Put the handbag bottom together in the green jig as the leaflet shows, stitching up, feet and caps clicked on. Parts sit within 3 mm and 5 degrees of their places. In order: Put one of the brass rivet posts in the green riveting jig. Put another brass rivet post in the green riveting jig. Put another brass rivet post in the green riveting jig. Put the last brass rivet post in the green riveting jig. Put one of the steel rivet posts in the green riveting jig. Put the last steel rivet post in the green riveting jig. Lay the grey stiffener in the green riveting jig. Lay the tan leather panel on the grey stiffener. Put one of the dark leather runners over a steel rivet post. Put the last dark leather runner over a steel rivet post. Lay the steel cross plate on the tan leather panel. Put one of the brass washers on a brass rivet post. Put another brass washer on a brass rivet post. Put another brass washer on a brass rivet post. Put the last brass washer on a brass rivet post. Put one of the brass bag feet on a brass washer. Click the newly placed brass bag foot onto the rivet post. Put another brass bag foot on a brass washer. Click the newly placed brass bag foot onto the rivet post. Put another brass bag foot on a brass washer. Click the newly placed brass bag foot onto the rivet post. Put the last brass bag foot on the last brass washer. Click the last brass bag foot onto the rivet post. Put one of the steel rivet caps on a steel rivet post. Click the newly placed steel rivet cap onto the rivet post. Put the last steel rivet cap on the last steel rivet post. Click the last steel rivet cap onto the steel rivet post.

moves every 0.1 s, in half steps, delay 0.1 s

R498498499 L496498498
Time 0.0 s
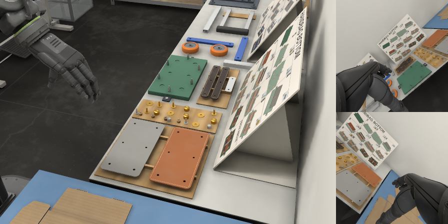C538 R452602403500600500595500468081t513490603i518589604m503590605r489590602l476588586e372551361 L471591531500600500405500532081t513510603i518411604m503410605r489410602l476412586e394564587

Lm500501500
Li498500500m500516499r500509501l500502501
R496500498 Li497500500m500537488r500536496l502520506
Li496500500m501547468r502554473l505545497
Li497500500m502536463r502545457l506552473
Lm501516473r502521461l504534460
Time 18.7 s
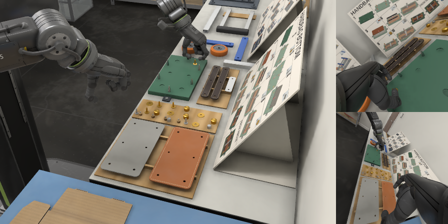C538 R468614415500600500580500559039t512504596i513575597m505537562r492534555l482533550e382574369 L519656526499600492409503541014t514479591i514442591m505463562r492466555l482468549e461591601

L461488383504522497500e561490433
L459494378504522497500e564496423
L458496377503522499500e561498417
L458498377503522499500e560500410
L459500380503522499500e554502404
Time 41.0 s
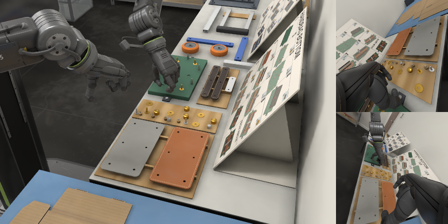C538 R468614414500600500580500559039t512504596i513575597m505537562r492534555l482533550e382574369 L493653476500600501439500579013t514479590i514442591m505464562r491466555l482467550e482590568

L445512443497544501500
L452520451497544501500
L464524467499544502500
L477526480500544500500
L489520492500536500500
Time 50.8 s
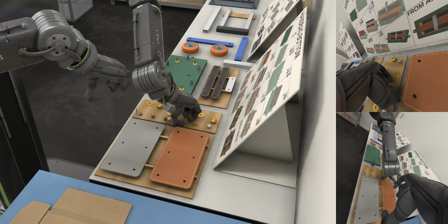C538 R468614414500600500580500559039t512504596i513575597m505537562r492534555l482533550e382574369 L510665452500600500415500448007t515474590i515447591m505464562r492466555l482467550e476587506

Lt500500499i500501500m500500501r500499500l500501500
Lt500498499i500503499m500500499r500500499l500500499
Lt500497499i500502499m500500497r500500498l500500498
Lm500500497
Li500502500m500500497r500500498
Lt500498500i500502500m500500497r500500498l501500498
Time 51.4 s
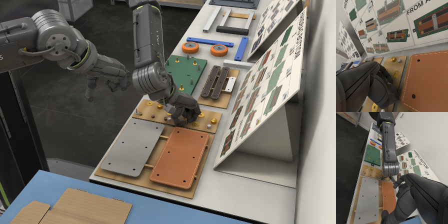C538 R468614414500600500580500559039t512504596i513575597m505537562r492534555l482533550e382574369 L510666452500600500415500448001t515471589i515450590m505464559r492466553l482467547e476587506

Lr500500498
L498496504500502500500t500498500i500503500m500500498r500500498l500499498
L498488504500506500500t500497499m500499498r500500498
L498478504500510500500r500499498
L498466504500514500500t501496499i501504499l500499499
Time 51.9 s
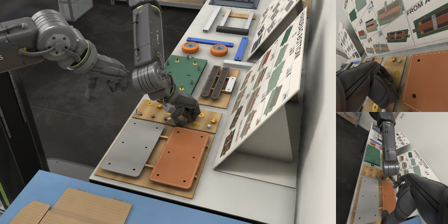C538 R468614414500600500580500559039t512504596i513575597m505537562r492534555l482533550e382574369 L510665452500600500414500450001t514471590i515451591m506463555r492466550l482466545e476585507

L499462506500514500500i501504498
L500458509500514500500r499499499
L499462518500512500500
L502468526500512500500t500495498e508462532
L501476535500512500500e508462532
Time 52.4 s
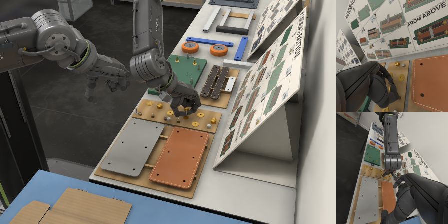C538 R468614414500600500580500559039t512504596i513575597m505537562r492534555l482533550e382574369 L510658453500600500409500458001t515471590i516451591m505462554r491465548l482465544e478580511

L501480539500514500500e509466537
L501484544500514500500e511472542
L501488544500514500500e509474541
L502492547500512500500
L502494547500512500500
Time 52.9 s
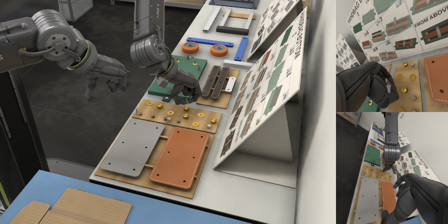C538 R468614414500600500580500559039t512504596i513575597m505537562r492534555l482533550e382574369 L511654461500600500406500467001t515470590i516451591m505462554r491464548l482465544e480573519

L502498547502512501500
L503498545500514500500
L503498545500514500500
L503498545499512502500
L500500546501512503500
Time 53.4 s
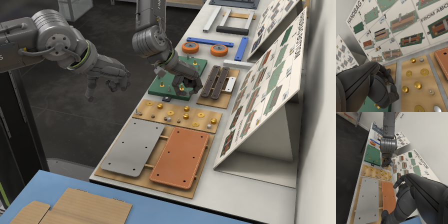C538 R468614414500600500580500559039t512504596i513575597m505537562r492534555l482533550e382574369 L511653470501600500403501476001t515470590i516451591m505462554r491464548l482465544e482569529

L500500546502512501500
L503498545500514500500e501488544
L503498545500512500500e499488543
L503498545500512500500e501496548
L502498547500512500500e504510559
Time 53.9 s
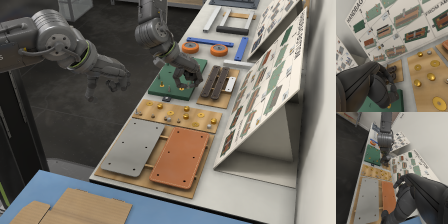C538 R468614414500600500580500559039t512504596i513575597m505537562r492534555l482533550e382574369 L512653479500600500401500486001t515470590i516451591m505462554r491464548l482465544e482567539

L502500547500514500500e504514564
L502500547500514500500e502516560
L501500544500514500500e500520564
L501498544500512500500e497520564
L501500544500512500500e495522563
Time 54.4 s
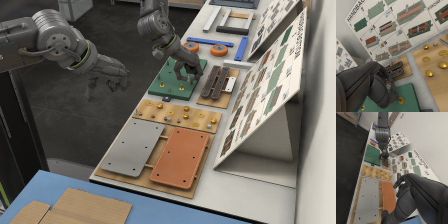C538 R468614414500600500580500559039t512504596i513575597m505537562r492534555l482533550e382574369 L513653489500600500400500497001t515470590i516451591m505462554r491464548l482465544e483570555

L502500547500512500500e492524569
L502500547500514500500e490524565
L503502545500514500500e488522560
L501506544500514500500e486528559
L501508544500512500500e485528558
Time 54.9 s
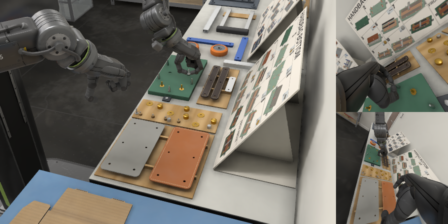C538 R468614414500600500580500559039t512504596i513575597m505537562r492534555l482533550e382574369 L514653498500600500400500505001t515470590i516451591m505462554r491464548l482465544e481574566

L502510542500512500500e483528557
L502512542500512500500e481532556
L501518539500514500500e481532551
L501524535500514500500
L501528528500514500500
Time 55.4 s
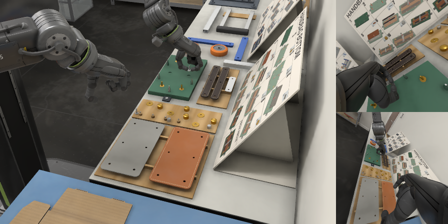C538 R468614414500600500580500559039t512504596i513575597m505537562r492534555l482533550e382574369 L514656507500600500401500515001t515470590i516451591m505462554r491464548l482465544e477580578

L499528518500512500500
L497522510500510500500e494518515
L498512504
hold
hold
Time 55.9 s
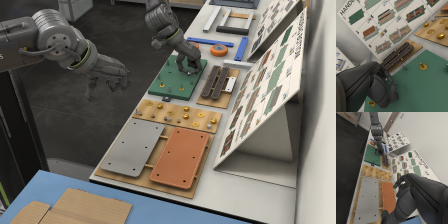C538 R468614415500600500580500559039t512504596i513575597m505537562r492534555l482533550e382573369 L514661510500600500403500523001t515470590i516451591m505462554r491464548l482465544e475584582

hold
L496504500
L496508500
L496508500
L497506501
hold
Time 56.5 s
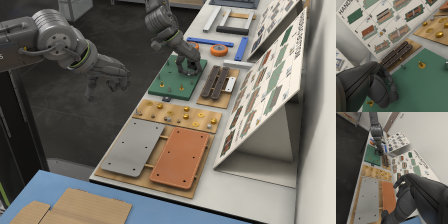C538 R468614415500600500580500559039t512504596i513575597m505537562r492534555l482533550e382573369 L514663510500600500403500523001t515470590i516451591m505462554r491464548l482465544e476585582

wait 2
L498500499
Lt500497498
Lt500499500i500501500
L497500501t500501500i500499500
Lt500502500i500498500
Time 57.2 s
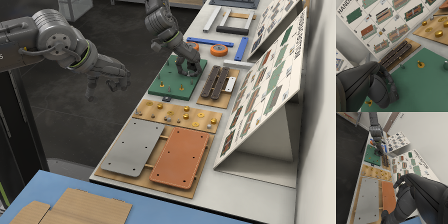C538 R468614414500600500580500559039t512504596i513575597m505537562r492534555l482533550e382573369 L514663510500600500403500523001t515471590i516451592m505462554r491464548l482465544e476585582

Lt500503500i500497500
Lt500503500i500497500
Lt500505500i499494500m500500501r500500501l500500501
Li499494500m500501504l500501503
Lm500501506r501503503
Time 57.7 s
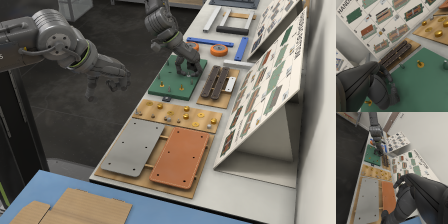C538 R468614414500600500580500559039t512504596i513575597m505537562r492534555l482533550e382573369 L514663510500600500403500523009t514476590i515445591m505463556r491465549l482465545e476585582

Li499497500m500501506r500501505l501502504
Lt500501500i499498501r500501504
Ll501501502
L497496501500498500500m500500501r500500502l500500502
L496482498500486500500
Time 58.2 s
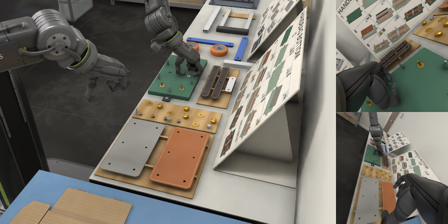C538 R468614414500600500580500559039t512504596i513575597m505537562r492534555l482533550e382573369 L514663510500600500403500523011t514477590i514443592m505464562r492466554l482467549e476585582

L490468493500472500500r500500502
L476452473500462500500i500501500
L458448452500458500500e528476436
L440458431500456500500e537460402
L429474418500456500500e539442366
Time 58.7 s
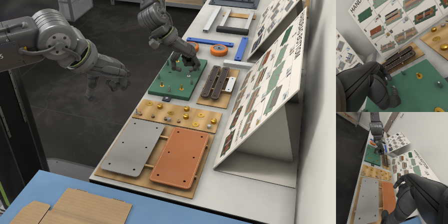C538 R468614415500600500580500559039t512504596i513575597m505537562r492534555l482533550e382574369 L508655503500600500400500498012t514478590i514443592m505464562r492466556l482467550e480581573

L422486410502456501500e531428335
L420494409503456499500e513418313
L418496408503456499500e493424307
L420498409501456498500e474438313
L418498408500456500500e459454325
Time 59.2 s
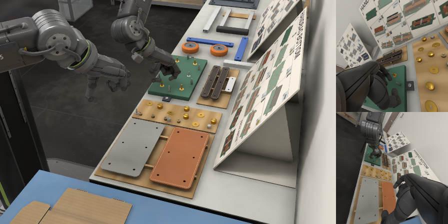C538 R468614414500600500580500559039t512504596i513575597m505537562r492534555l482533550e382574369 L493653485500600500405500469012t514478590i514443592m505464562r492466556l482467550e483569544

L419502410500456500500e448470340
L423510415500456500500e444488356
L432520424500456500500e445506375
L450528445499456502500e455518403
L468530467499458502500e468524433
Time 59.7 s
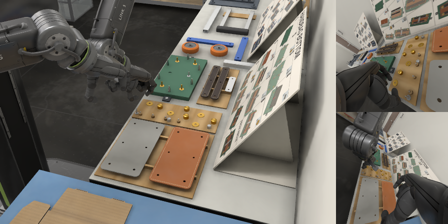C538 R467614414500600500580500559039t512504596i513575597m505537562r492534555l482533550e382574369 L477656466500600501422501437012t514478590i514443592m505464562r492466556l482467550e471564506

L484522484499470502500
hold
L497504501498496499500
hold
hold
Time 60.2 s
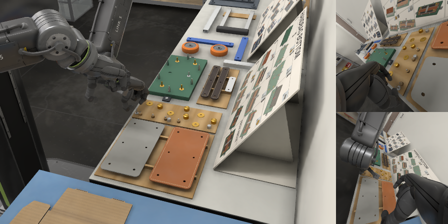C538 R468614414500600500580500559039t512504596i513575597m505537562r492534555l482533550e382574369 L475659464500600500431500428012t514478590i514443592m505464562r492466556l482467550e469566502

hold
hold
hold
L500498504
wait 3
L501514503t500498500i500503500
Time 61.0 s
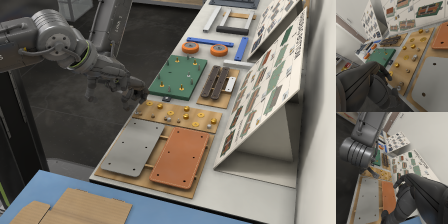C538 R468614414500600500580500559039t512504596i513575597m505537562r492534555l482533550e382574369 L475659464500600500431500428012t514478590i514443592m505464562r492466556l482467550e469566502

L501526503i500502499
L499532502t500496499i501505498m500500498r500500498l500500498
L499528502t500499500i500501500m500499500r500499500l501500500e506530494
L497520501t500499499i500502499r500500499l500500499e506526497
L499512502500500500500t500501501i500500501r500500501l500500501
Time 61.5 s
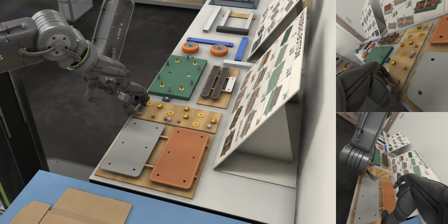C538 R468615414500600500580500559039t512504596i513575597m505537562r492534555l482533550e382574369 L475664464500600500431500428007t515475590i515447591m506463561r492466555l482467550e469570501

L499506502t500501500i500501500m500500501
Lt500497499i500504499m500500498r500500499l500500499
Lt500499500i500501500m500500501r500500501l501500500
Lt500497499i500502499m500500499r500500499l501500499
L498500504t500497499i500502499m500500497r500500497l501500498
Lm500500497r500500497
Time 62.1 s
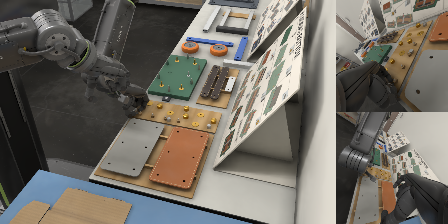C538 R468614414500600500580500559039t512504596i513575597m505537562r492534555l482533550e382574369 L475666464500600500431500428005t515473590i515449590m506463562r492466555l482467550e470572501

Li500502500m500500497l500500498
Lt500498500i500502500m500500497r500500498l500500498
Lr500500498
L499496502500502500500t500497500i500502500m500500497r500500498l500500498
L499490502500506500500r500499498l500499498
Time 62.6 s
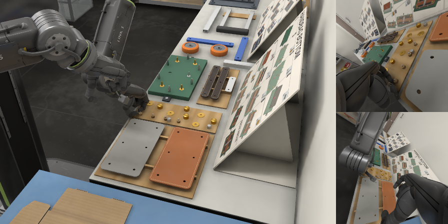C538 R468614414500600500580500559039t512504596i513575597m505537562r492534555l482533550e382574369 L475666464500600500431500428001t514471589i515451590m506463556r492467551l482467546e470572501

L499480502500510500500i500503499
L499472502500512500500t501497499i501504499
L500466504500514500500r500499499l500499499
L501464507500514500500t501496498
L505468516500514500500
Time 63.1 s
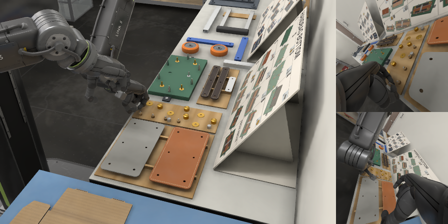C538 R468614414500600500580500559039t512504596i513575597m505537562r492534555l482533550e382574369 L475661464500600500425500433001t515471590i516452591m506463555r492465549l482466544e470567503

L508476523500514500500i500504498e512482532
L513482530500514500500e518490537
L515488535500514500500e521494541
L517490536500514500500e519496540
L514494537500514500500e514490537
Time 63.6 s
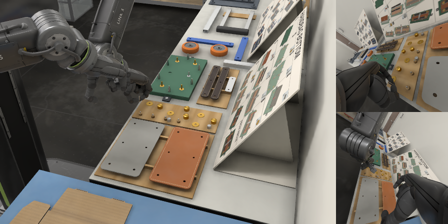C538 R468614414500600500580500559039t512504596i513575597m505537562r492534555l482533550e382574369 L477657468500600500419500441001t515471590i515452591m506463555r492465549l482465544e473564509

L514494537500514500500e502476526
L514496537500514500500e496470520
L514496537500514500500e497474521
L514498537500512500500
L516498538500512500500
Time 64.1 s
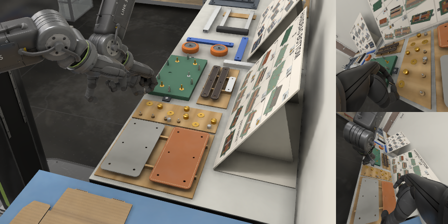C538 R468614414500600500580500559039t512504596i513575597m505537563r492534555l482533550e382574369 L481656477500600500413500451001t515471590i515452591m506463555r492465549l482465544e474559517

L516500538500514500500
L517500536500514500500t499497499i500503498e516500543
L517498536500514500500i501503498l500500501
L516498538500514500500t500496499i501504498
L516500538500514500500t500497499i500502499m500500501r500500501
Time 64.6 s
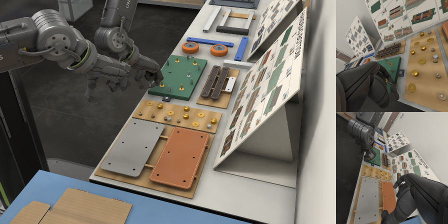C538 R468614414500600500580500559039t512504596i513575597m505537562r492534555l482533550e382574369 L485656484500600500409500460001t514471590i515452591m506463555r492465549l482465544e477557526

L514500537500514500500i500503499l501501501
L514500537501514498500t500496498e511502547
L514498537501514498500e513508552
L516498538500514500500e512510557
L516500538500514500500t500497499m500500501
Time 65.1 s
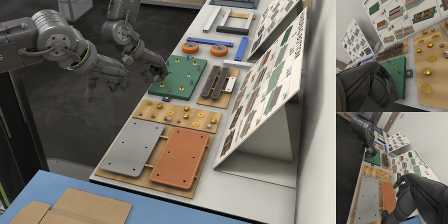C538 R468615414500600500580500559039t512504596i513575597m505537562r492534555l482533550e382574369 L488656491500600500405500469000t514470590i515452592m506463555r492465550l482466545e478557533

L516500538500514500500r500500501
L517500536500514500500
L517498536500512500500l500500501
L515498535500512500500e503514561
L514498537500514500500e502518567
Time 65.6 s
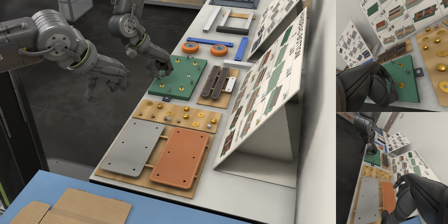C538 R468614414500600500580500559039t512504596i513575597m505537562r492534555l482533550e382574369 L491656498500600500402500478000t514470591i515452592m506463556r492465550l482466546e479557544

L516500538500514500500e501520569
L516502538500514500500e498522570
L514504537498514499500e497530576
L514504537498514499500e495536577
L515506535500514500500e493538576
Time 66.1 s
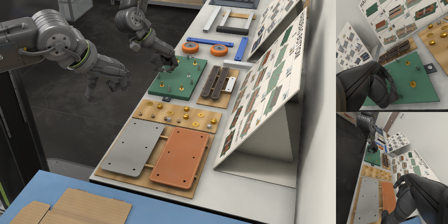C538 R468614414500600500580500559039t512504596i513575597m505537563r492534555l482533550e382574369 L495656507500600500401500490000t514470591i515452592m506463556r492465551l482466546e479563563

L515508535500514500500e489540574
L513512534500514500500e487544570
L513516534500514500500e484546567
L511518526499514497500e487544554
L506520519499514497500e490538540
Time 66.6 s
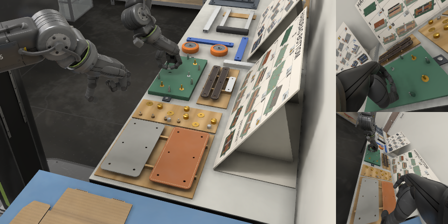C538 R468614414500600500580500559039t512504596i513575597m505537562r492534555l482533550e382574369 L499659514499600500400499500000t514470591i515452592m506463556r492465551l482466546e476572577

L501518510500510500500e495530522
L500510504500506500500e497518514
Le499508506
hold
hold
